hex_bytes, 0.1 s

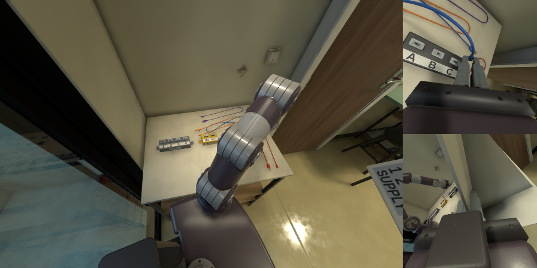R 584 399 -144, 10 22 97, 85 49 -20, 7. L 297 621 569, 2 71 70, 85 -39 36, 10. Base. Head 70 52. Camera 735, 0 79 62, 100 0 0

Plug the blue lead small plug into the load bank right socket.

801804803800800800FFF7A67C983482A86B932FFF800800800800800
